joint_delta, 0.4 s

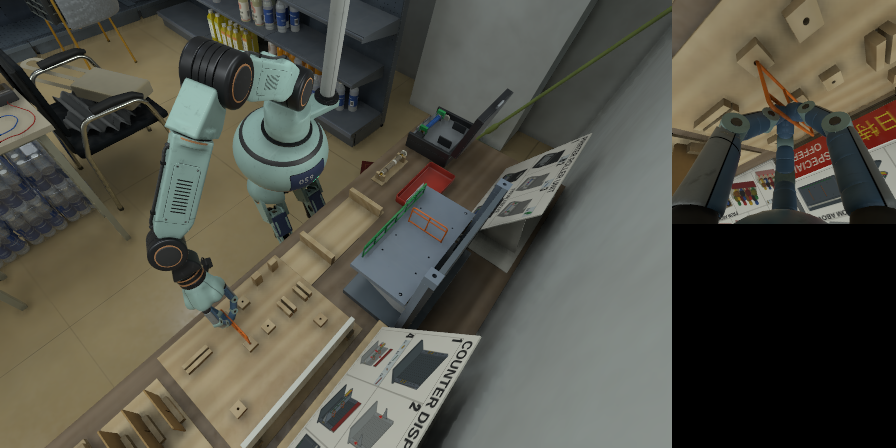R joints 62 46 91 49 42 -132, 341 -473 73, 41 8 -91, 76 52 39, 0, tips 0 -5 146, 7 5 146, -5 5 146. Torso joints 276. Base. Camera 703 -486 898, -41 41 -82, 65 76 5

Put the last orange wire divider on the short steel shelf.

R501489502493506509507t500514491i481489487m516489488
